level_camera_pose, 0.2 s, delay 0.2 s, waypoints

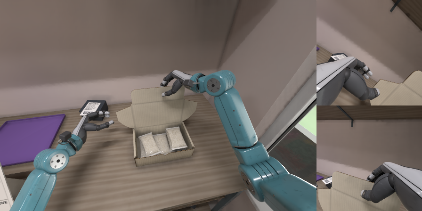R 23 301 455, -65 75 13, -17 -31 94, 17, tips 16 29 124, 21 61 125, 4 61 125. L -210 397 390, 83 17 53, 54 1 -84, 40, tips 15 -19 125, 21 -74 125, 4 -74 125. Base. Head -4 40. Camera 584, 0 64 77, 100 0 0
R506575364435575513483469594017t500500500i500500500m500500500 L448599348583517553554501416040t500500500i500500500m500500500 B500500500 E500500

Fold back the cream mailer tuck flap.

R506575364435575513482469593004t499506500i500492500m500492500 L447599347583517553554501416040m500500499 E496500
